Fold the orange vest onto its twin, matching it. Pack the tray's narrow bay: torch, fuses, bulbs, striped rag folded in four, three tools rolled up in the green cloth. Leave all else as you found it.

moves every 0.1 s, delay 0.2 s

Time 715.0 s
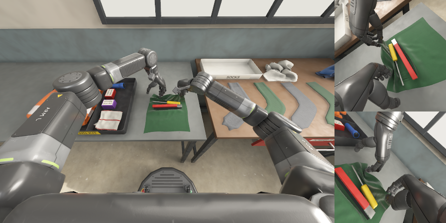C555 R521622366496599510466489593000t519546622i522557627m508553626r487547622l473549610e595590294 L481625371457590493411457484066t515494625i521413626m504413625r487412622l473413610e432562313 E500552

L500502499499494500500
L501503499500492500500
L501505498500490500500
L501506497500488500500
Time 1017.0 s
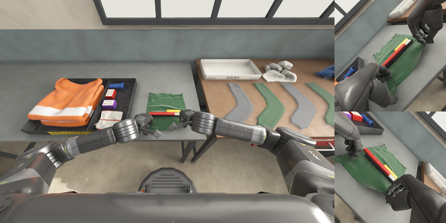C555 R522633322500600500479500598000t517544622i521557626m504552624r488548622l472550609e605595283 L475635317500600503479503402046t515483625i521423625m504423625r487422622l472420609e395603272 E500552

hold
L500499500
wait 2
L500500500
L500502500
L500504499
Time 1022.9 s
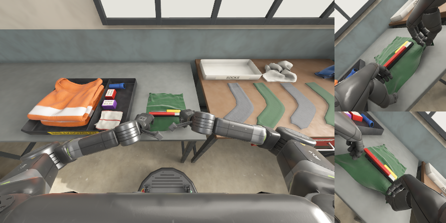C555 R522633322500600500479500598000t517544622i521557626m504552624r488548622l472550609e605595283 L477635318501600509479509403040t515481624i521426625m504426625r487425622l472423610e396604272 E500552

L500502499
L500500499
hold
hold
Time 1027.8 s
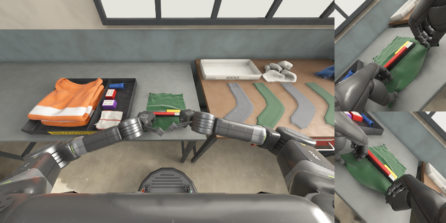C555 R522633322500600500479500598000t517544622i521557626m504552624r488548622l472550609e605595283 L478637323502600508479508402029t515477625i521432625m504434625r488433622l472431610e397605273 E500552

Lt501482495i500507498m500504498r500504500
Lt503469489i500514495m501508497
Lt503471488i499515495m501509497r500502500l500502500
L500501500t501490496i500506498m500505499r500503500l500503500
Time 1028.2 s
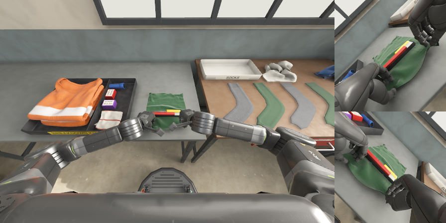C555 R522633322500600500479500598000t517544622i521557626m504552624r488548622l472550609e605595283 L478637323502600508480509402003t516458620i521441623m504438623r488437622l472435610e397605273 E500552

L500502500t500503503i500501501m500502501r500504500l500503500
Lt500507504i500501501m500501501r500504500l500504500
L500502500t500508504i500500501r500504500
Lt500507503m500501501r500503500l500504500
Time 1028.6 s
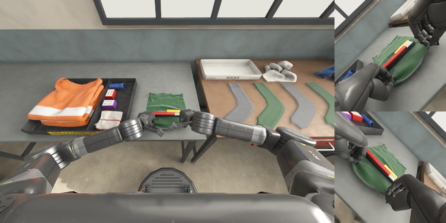C555 R522633322500600500479500598000t517544622i521557626m504552624r488548622l472550609e605595283 L478638323502600509480509403000t516452618i521442623m504441624r488441622l472439610e397605272 E500552

L500503499t499506503i500498501
Lt499506502m500500501r500502500
Lt499506502
Li500498501
Lt499507502
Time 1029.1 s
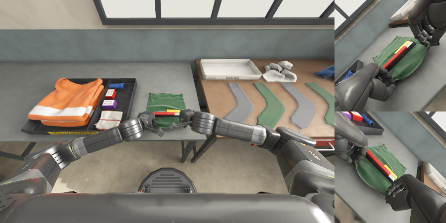C555 R522633322500600500479500598000t517544622i521557626m504552624r488548622l472550609e605595283 L479638323502600509480509403001t516458621i521443624m504443624r487445622l472443610e397605272 E500552

L499503499
hold
Li500498501
hold
Lm500499501
hold
Lt499506502
hold
Ll500501500
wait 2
Lt500496499i500503499m500502499
L499503498t502481492i500511495m500506497
L499502498t504468482i499519491m500511495r500501500
L500501498t505469480i499518491m500510495
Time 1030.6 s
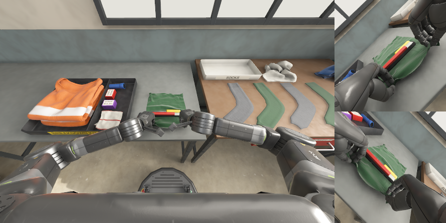C555 R522633322500600500479500598000t517544622i521557626m504552624r488548622l472550609e605595283 L478638323502600509480509403003t516460622i521442625m504442625r488445622l472444610e397605272 E500552

L500502498t505472482m501510496
Li500521490m501510496r500501500l501501500
Lt505474483r500502500l501502500
Lt505473483i499522490m501511495
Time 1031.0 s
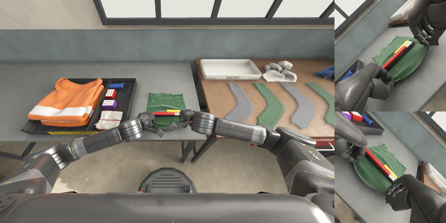C555 R522633322500600500479500598000t517544622i521557626m504552624r488548622l472550609e605595283 L478638323502600509480509403000t516450618i520444624m504446623r488446622l472444610e397605272 E500552

L500502500r500502500l500502500
Li497523490
Lt505473482i497523489m501511495r500502500l500502500
hold
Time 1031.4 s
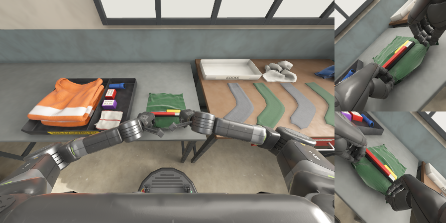C555 R522633322500600500479500598000t517544622i521557626m504552624r488548622l472550609e605595283 L478638323502600509480509403000t516449619i523445625m504448624r487449622l473447610e397605272 E500552

Lt505472481i497523488
Li498524488m501511495r500501500l500501499
L500500500500500500500
L500500500l500501500
L499500500499500500500i498525488r500501500
L499499500t505472481
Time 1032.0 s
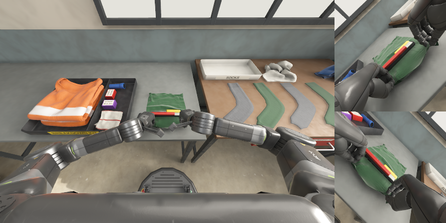C555 R522633322500600500479500598000t517544622i521557626m504552624r488548622l472550609e605595283 L479637323502600509480510403000t516448619i522444625m504451623r487451622l473449609e397605272 E500552

L498496500499499501500
L499494501i498526487m501509495l500501500
L499493501499500501500
L500493501
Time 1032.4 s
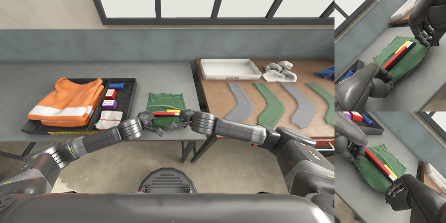C555 R522633322500600500479500598000t517544622i521557626m504552624r488548622l472550609e605595283 L478636323501600508480508402000t516447619i521444626m504451624r487452622l473450609e398605273 E500552

L500493500499500500500
L500494500
L500495500
hold
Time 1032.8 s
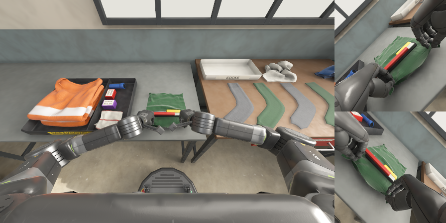C555 R522633322500600500479500598000t517544622i521557626m504552624r488548622l472550609e605595283 L478634323501600507480507402000t516447619i522444626m504451624r487452622l472450609e398604274 E500552

hold
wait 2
R500498501 L500498500499500500500
R500496502 L500496500
R501495503 L500493500499500500500
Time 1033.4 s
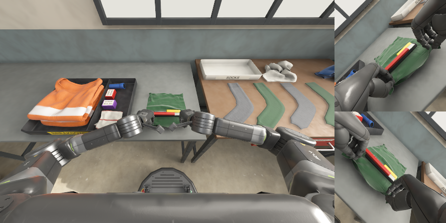C555 R522633322500600500479500598000t517544622i521557626m504552624r488548622l472550609e605595283 L478633323501600507480507402000t516447619i522444626m504451624r487452622l472450609e398604274 E500552

R501494504 L500491500498500501500
R501492506 L499489502498500501500
R501491507 L500488503497501500500
R501490508 L499487503497500500500
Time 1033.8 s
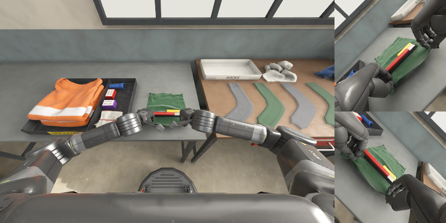C555 R522632323500600500479500598000t517544622i521557626m504552624r488548622l472550609e605595283 L478631323501600505480505402000t516447619i522444626m504451624r487452622l472450609e398603276 E500552

R501491508 L499487504497500501500
R500491508 L499488505497500501500
R500492508499500499500 L500488506497500501500
R500492507 L500488507497500501500
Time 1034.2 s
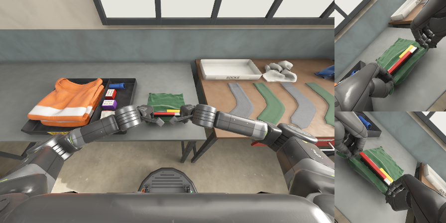C555 R523628326500600500479500598000t517544622i521557626m504552624r488548622l472550609e605593285 L478627324500600501480501402000t516447619i522444626m504451624r487452622l472450609e399601279 E500552

R501493507498500499500 L500489508497500500500
R501493507497500500500 L500491509497500500500
R500494507497500500500 L500492510
R500495508497500499500 L500492511498500501500
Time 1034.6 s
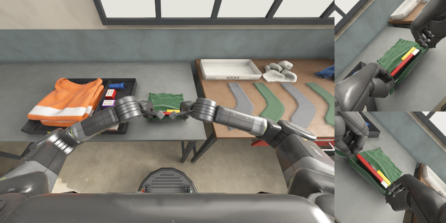C555 R523625329501600498479502598000t517544622i521557626m504552624r488548622l472550609e604591287 L478622327499600497480496402000t516447619i522444626m504451624r487452622l472450609e401599283 E500552

R500495509497500499500 L500494511497500501500
R500496509497500499500 L500495511497500501500
R500497509497500499500 L499496512497500500500
R500498509497500499500 L499497512497500500500
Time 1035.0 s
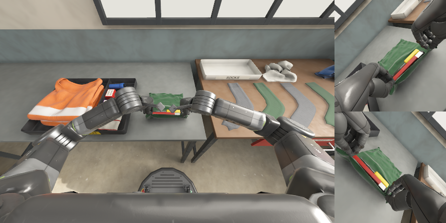C555 R523624333501600494479507598000t517544622i521557626m504552624r488548622l472550609e602589290 L477620331498600493480493402000t516447619i522444626m504451624r487452622l472450609e403597286 E500552

R500497510497500500500 L499497512497500501500e503493508
R500498510497500500500 L500498512497500501500
R500498510497500499500 L500499512497500501500
R500500509497500499500 L500500512497500500500
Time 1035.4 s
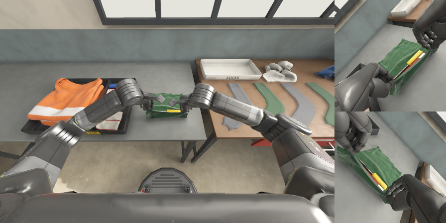C555 R523623337502599489479512597000t517544622i521557626m504552624r488548622l472550609e600588292 L477619337497599488480487403000t516447619i522444626m504451624r487452622l472450609e405595290 E500552

R499501508497500499500 L500501512497500500500
R500503508497500499500 L500503511498500501500
R500503507497500499500 L500505510498500501500
R500503506497500500500 L500505509498500501500
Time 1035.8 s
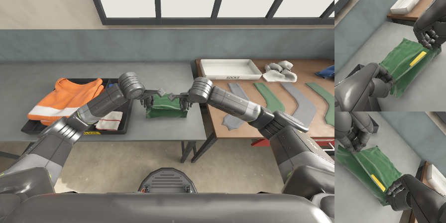C555 R523623341504599484479516596000t517544622i521557626m504552624r488548622l472550609e597587294 L477619342497599483480483404000t516447619i522444626m504451624r487452622l472450609e408594292 E500552

R500503505498500500500 L500504507498500500500
R500502503 L500503505
R500501501 L500502503499500500500
R500500500 L500501501
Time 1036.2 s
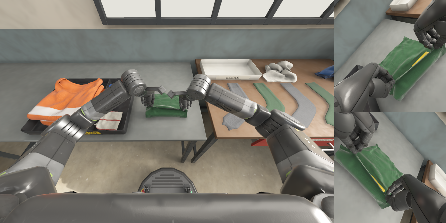C555 R523625343504598480479520596000t517544622i521557626m504552624r488548622l472550609e596587295 L477622345496598480480480404000t516447619i522444626m504451624r487452622l472450609e409594293 E500552

R500500500
R500500500499500500500
hold
hold
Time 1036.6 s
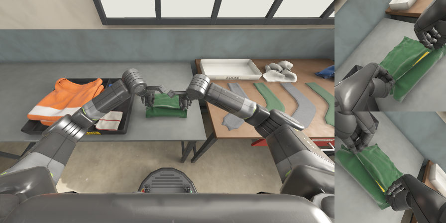C555 R523625344504598480479520596000t517544622i521557626m504552624r488548622l472550609e596587295 L477622346496598479480479404000t516447619i522444626m504451624r487452622l472450609e410594294 E500552

hold
L500500500499500500500
R500500500499500499500 L500501501
R500501502498500499500 L500502503498500501500
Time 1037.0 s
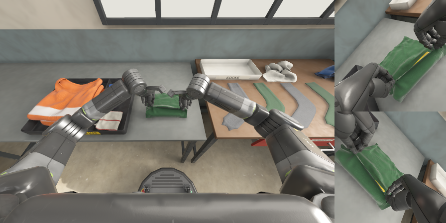C555 R523626344504598479479521596000t517544622i521557626m504552624r488548622l472550609e596587295 L477623346496598479480479404000t516447619i522444626m504451624r487452622l472450609e410594294 E500552

R500501503497500499500 L500503504497500501500
R500502504496500499500 L500505505496499501500
R500503504495500499500 L500506505495499501500
R500504504494500499500 L500507505495500501500
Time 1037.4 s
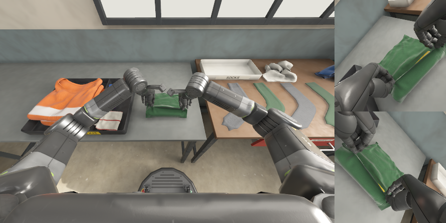C555 R523626345505597476480524595000t517544622i521557626m504552624r488548622l472550609e595587296 L477624348495597476480475405000t516447619i522444626m504451624r487452622l472450609e411593294 E500552

R500504504494500499500e493495507 L500508505494500501500
R500505504494500498500 L500509505494500502500
R499505504495500498500 L500509504494500502500
R499505503495500499500 L500507503495500501500
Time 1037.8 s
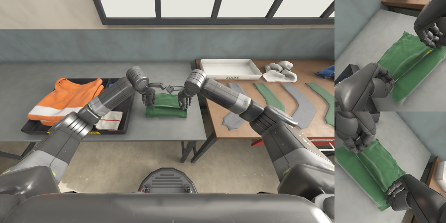C555 R523628346507595468480532592000t517544622i521558626m504552624r488548622l472550609e592586298 L477627350494595468481468407000t516447619i522444626m504451623r487452622l472450609e414593296 E500552

R500504501496500499500 L500506502496500501500
R500502501497500499500 L500504501497500501500
R500501500498500499500 L500503500498500501500
R500501500 L500501499499500500500
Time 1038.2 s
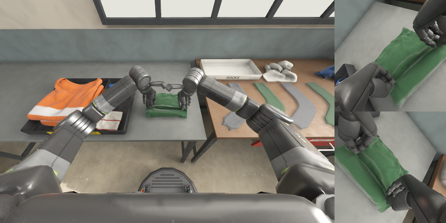C555 R523630347509592462481539590000t517544622i521558626m504551624r488548622l472550609e589585300 L477630351492592462482461410000t516448619i522444626m504451623r487452622l472450609e417593298 E500552

R500500500499500500500 L500500499
hold
hold
hold
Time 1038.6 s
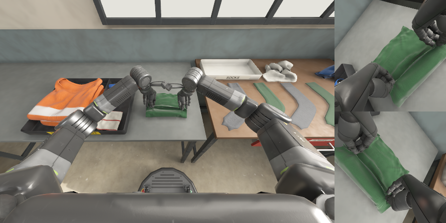C555 R523631348509591460481541589000t517544622i521557626m504551624r488548622l472550609e588585300 L477631351492591460482459411000t516448619i522444626m504451623r487452622l472450609e418593298 E500552

R500499500501500500500t504533480i498475488m501492495r500502500l500502501
R500499502502500501500t501514493i499489495m500502499r499508500l498507501
R500499503503500501500t498491501i500505499m500513501r499520502l499516501
R500499503503500501500t498481502i500510499m500516501r500515500l501517500
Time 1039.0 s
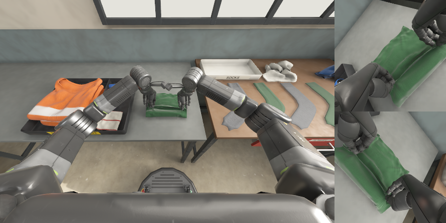C555 R523631348509592461481540590000t517544622i522558626m504552624r488549622l472551610e588585300 L477631351492591460482459410000t516448619i522444626m504451623r487452622l472450609e418593298 E500552

R499499502t498478503i500511500m500514501r501508499
R499499503502500501500t499487502i500507501m500506501r501505499l501506499
R499499503503500501500t500496500m500501500
R499499503503500500500t500501500r500503500
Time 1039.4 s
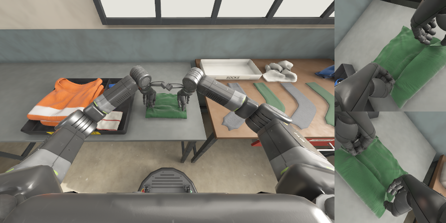C555 R522631350508593464480537591028t515526624i521568625m504569625r488565622l472569610e588586300 L477631351492591460482459410000t516448619i522444626m504451623r487452622l472450609e418593298 E500552

R499499501502500500500
hold
hold
hold
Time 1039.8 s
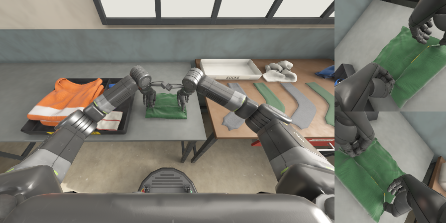C555 R522631351507594467480534592029t515525624i521569626m504569625r488569622l472571609e588586300 L477631351492591460482459410000t516448619i522444626m504451623r487452622l472450609e418593298 E500552

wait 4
R500499498
hold
hold
hold
R500497500
R501496500501500500500 L500499498
R501494501502500501500 L500500497
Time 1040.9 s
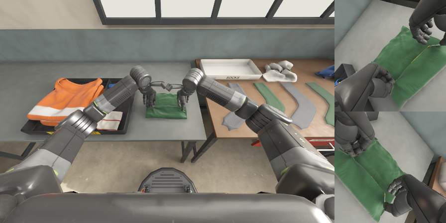C555 R522631351507594467480534592028t515525624i521569626m504569625r488569622l472571609e589586300 L477631351492591460482459410000t516448619i522444626m504451623r487452622l472450609e418593298 E500552

R501494501502500501500 L500500496501500500500
R500493502502500500500 L500500497
R500493502503500500500 L500500497502500500500
R500492502 L500500497
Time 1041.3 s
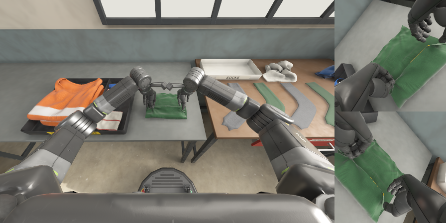C555 R522629351506595469480532593028t515525624i521569626m504569625r488569622l472571609e589585300 L477631350492592461482460410000t516448619i522444626m504451623r487452622l472450609e417593298 E500552

R501493502502500501500 L500500496501500499500
R501493501502500501500 L500500497501500499500
R500495500 L500500497
R500497500501500500500
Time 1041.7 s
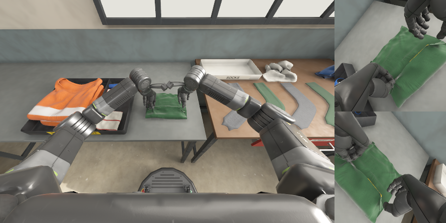C555 R523627353506596472480529594028t515525624i521569626m504569625r488569622l472571609e590585300 L477632349492592462481462410000t516447619i522444626m504451623r487452622l472450609e416594297 E500552

hold
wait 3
L500499501501500500500
L500498502502500500500t503481488i498519491m500503497r500497500l499496500
L500498502t500504500i499504497m500492500r500492500l499488501
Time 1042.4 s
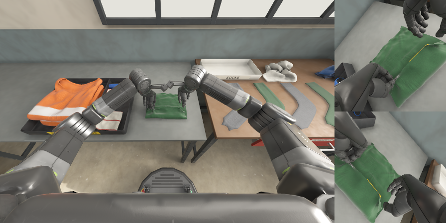C555 R523626353506596473480528594028t515525624i521569626m504569625r488569622l472571609e590584300 L477632349492593463481462409000t516447619i522444626m504451623r487452622l472450609e416594296 E500552

L500498502502500500500t499522505i499492500m500485502r500481501l500483500
L500498502502500499500t499527506i499491500m500482503r500485500
L500498502502501499500m500487502
Lt499509501m500495501l500497500
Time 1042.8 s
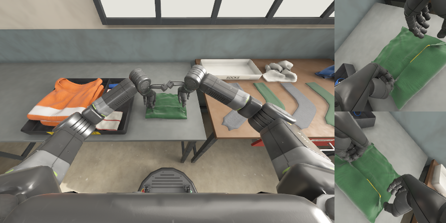C555 R523626353506596473480528594028t515525624i521569626m504569625r488569622l472571609e590584300 L477632350492593465481464409000t516453620i522442625m504445623r487442622l472439610e416594296 E500552

L500499500501500500500t500501500m500499500
hold
Lm500501500
hold
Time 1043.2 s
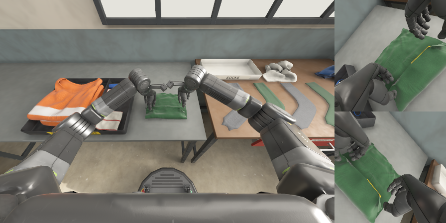C555 R523626353506596473480528594028t515525624i521569626m504569625r488569622l472571609e590584300 L477632351493594467480466408025t515473624i521434625m504433625r487433622l472432609e415594296 E500552

hold
R500497499501499500500 L500496500501500500500
R501496500502499500500 L499494500502501500500
R502494500503498501500 L498490501503501499500
R502493501503498501500 L498488501504501499500
R502492501503497501500 L498487502505501499500
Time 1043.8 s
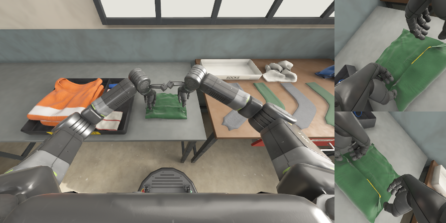C555 R523625353506596474479526594028t515525624i521569626m504569625r488569622l472571609e591584299 L477630351493595468480468408024t515473624i521434625m504434625r487433622l472432610e415594296 E500552

R502492501503497500500 L498487501505502499500
R502494500503498500500 L498489501504501499500
R501495500502499501500 L499492501503501499500
L499495500
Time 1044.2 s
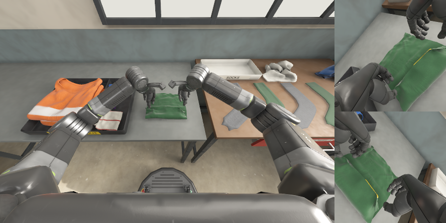C555 R524623354506597479475522594028t515525624i521569626m504569625r488569622l472571609e593583299 L476626352494597475478474406024t515473624i521434625m504434625r487433622l472432610e413593296 E500552

hold
L500499499
hold
hold
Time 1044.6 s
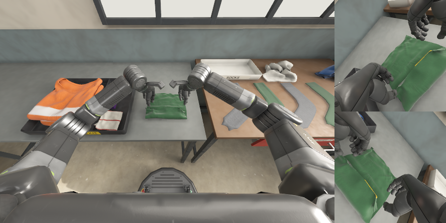C555 R524622354505598480474521594028t515525624i521569626m504569625r488569622l472571609e593583299 L476625353494597476477476406024t515473624i521434625m504434625r487433622l472432610e412592296 E500552

hold
B504500500
B514500501
B525500501
B529500501
B521500501
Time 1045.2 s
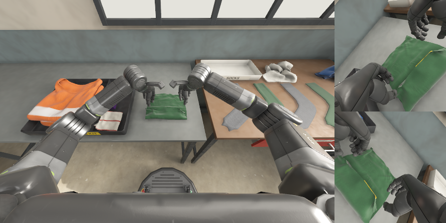C555 R524622356505598480474520594028t515525624i521569626m504569625r488569622l472571609e593583301 L476624354494597477477476406024t515473624i521434625m504434625r487433622l472432610e412593298 E500552

hold
hold
hold
R501498498501500500500
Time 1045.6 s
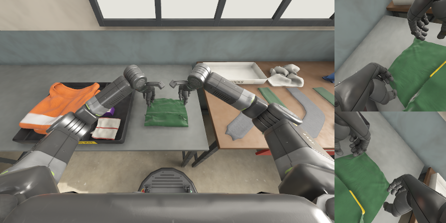C556 R523624350505598479474522594028t515525624i521569626m504569625r488569622l472571609e593585292 L475627348494597476477475406024t515472624i521434625m504434625r487433622l472432610e411594290 E500552

R500502504
hold
hold
hold
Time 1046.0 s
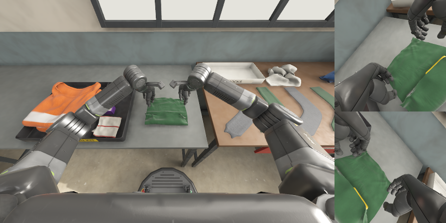C554 R525626357505598480474520594028t515525624i521569626m504569625r488569622l472571609e595587301 L477629355494597477477476406024t515472624i521434625m504434625r487433622l472432610e413597298 E500552

hold
hold
hold
R500499501500498500500t500496500i500504500m500504500r500504500l500504500 L500499501501502500500t500504500i500496500m500496500r500496500l500495500
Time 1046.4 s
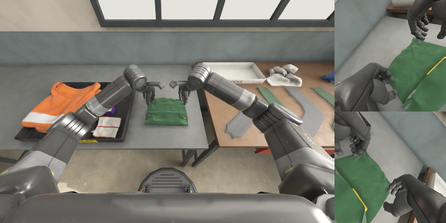C555 R526623352505598480474520594028t515525624i521569626m504569625r488569622l472571609e595585296 L478626350494597476477476406024t515472624i521434625m504434625r487433622l472432610e414594293 E500552

R500498502501495500500t500491500i500508500m500508500r500508500l500509500 L500497502501505500500t500510500i500490500m500490500r500490500l500490500
R500497503502492501500t500492500 L498496503502507499500t500510500i500490500m500490500r500490500l500490500
R500496503502490501500 L498495505503509499500
R500496505503487501500 L498496506503513499500
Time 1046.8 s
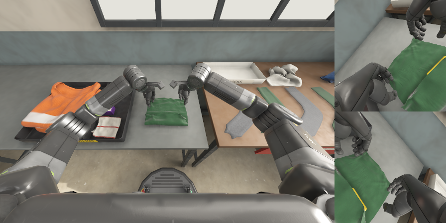C554 R525626357506598481470520593040t515520625i521574626m504574625r488575622l472577609e595587300 L477628355493597477473476407037t515479624i521427626m504427625r487426622l472424610e413596297 E500552

R500496507504484501500 L498495507504515498500
R501498507503483502500 L497496508504516498500
R500498506503483502500 L497496507504516498500
R500498506503483502500 L498497507504516498500
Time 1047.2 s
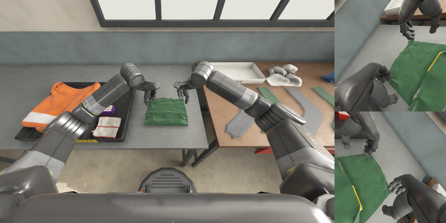C554 R525625360508599486452516586045t515517624i521577626m504577625r488577622l472580609e597586300 L476627358492598483457481412045t515483624i521423625m504423625r487422622l472421610e410595297 E500552

R501498506503483502500 L498497507503516497500
R501499506503484503500 L498498506503516497500
R501499505503484503500 L498498506503516497500
R500500505503483503500 L499499505503516497500
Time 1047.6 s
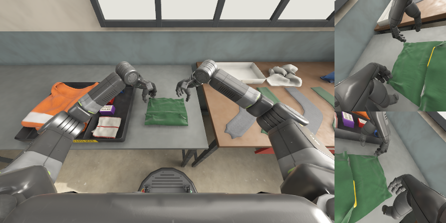C554 R525625362508599491435512575045t515517624i521577626m504577625r488577622l472580609e597586299 L475626361492599489439486422045t515483624i521423625m504423625r487422622l472421610e409594296 E500552

R500500505503483503500 L499500506503517497500
R500501505502483503500 L499501505503517497500
R500502504502483503500 L499501505503517496500
R500503504502483503500 L499502505503517496500
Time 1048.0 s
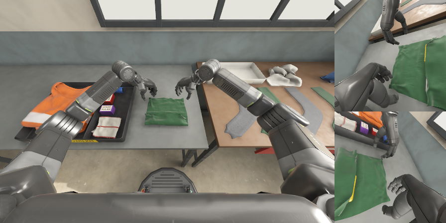C554 R525625365505600497419506559045t515517624i521577626m504577625r488577622l472580609e597586299 L475626364494600495423492437045t515483624i521423625m504423625r487422622l472421610e408593296 E500552

R500504504502483503500 L498503505502517496500
R500505504501483504500 L499504505502516496500
R500506504501483504500 L499504505502516496500
R501507504501483503500 L500505504501516497500
